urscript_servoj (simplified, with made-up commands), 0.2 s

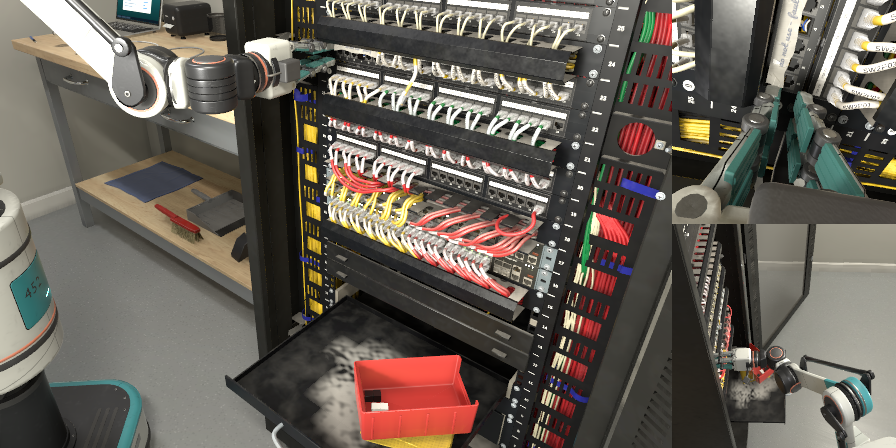R joints 13 26 136 90 62 -1, 731 65 589, 66 76 -1, 0 -1 -100, 15. Torso joints 28. Camera 690 -919 810, 6 86 -51, 100 -7 0
servoj([0.2321, 0.4477, 2.3664, 1.5632, 1.0880, -0.0091])
rq_move(223)
set_torso([0.028])

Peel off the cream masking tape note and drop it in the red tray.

servoj([0.2329, 0.4500, 2.3704, 1.5608, 1.0899, 0.0021])
rq_move(224)
